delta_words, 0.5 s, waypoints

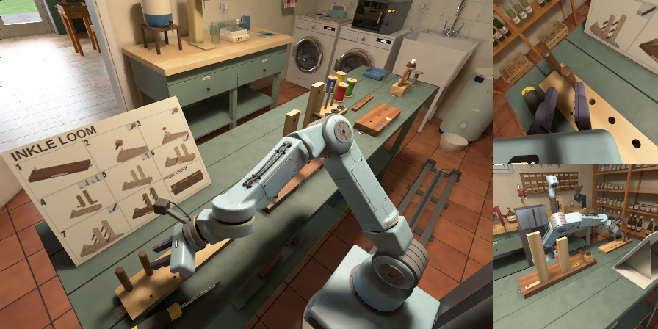R -168 504 294, -84 53 -12, -14 0 99, 29. Camera 601, 3 65 76, 100 -5 0

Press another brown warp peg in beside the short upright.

R left 2 down 1 tipaway 0
